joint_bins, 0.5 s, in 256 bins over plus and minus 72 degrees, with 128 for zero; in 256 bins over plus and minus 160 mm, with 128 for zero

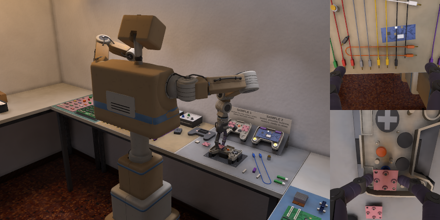R joints 96 41 -124 110 -60 -6 -23, 342 -305 45, 0 0 -100, -100 2 0, 39, tips 0 -27 146, 0 28 146. L joints 128 47 -126 127 -70 15 -105, 316 315 201, 0 0 -100, 0 -100 0, 126, tips 0 75 146, 0 -74 147. Torso joints 583. Base. Camera -980 -937 793, 74 58 -35, 61 -79 0

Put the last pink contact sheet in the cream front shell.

132 129 129 131 125 130 130 107 128 123 128 128 132 128 128 128 128 128 128 128 128 255 128 128 128 128 128 128 128 128 128 128
